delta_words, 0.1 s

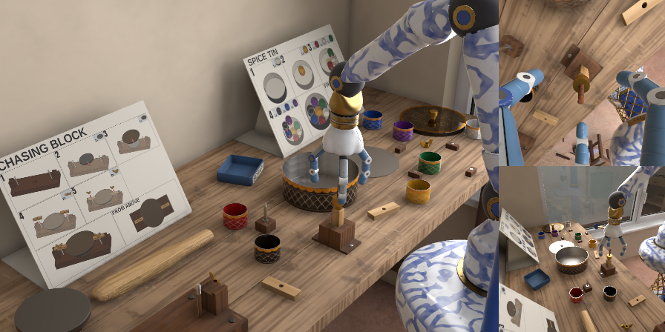R 190 786 1355, -1 100 1, 84 1 -54, 102, tips 0 -62 147, 50 29 147, -50 29 147. Base. Camera 941, -1 48 88, 100 1 0

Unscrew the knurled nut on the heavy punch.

R down 17 tipaway 0 close 17t500508500i491494500m509494500 B500500500
